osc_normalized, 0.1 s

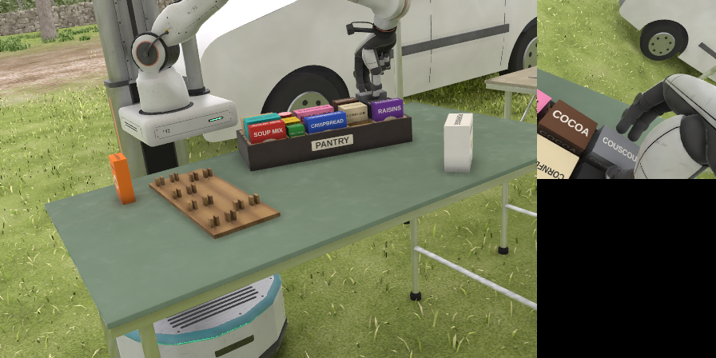R 409 528 132, 0 1 -100, -95 31 0, 49, tips 21 32 176, 34 102 178, 9 102 178, -15 61 79, -31 60 72. Base. Camera 1699 -524 491, -83 43 -34, 50 86 -12

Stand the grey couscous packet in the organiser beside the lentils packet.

[0.000, 0.001, 0.025, 0.000, 0.000, 0.000, 0.24, 0.000, 0.000, 0.000, 0.000, 0.000, 0.000, 0.000, 0.000, 0.000, 0.000, 0.000, 0.000, 0.000, 0.000, 0.000, 0.000, 0.000, 0.000]
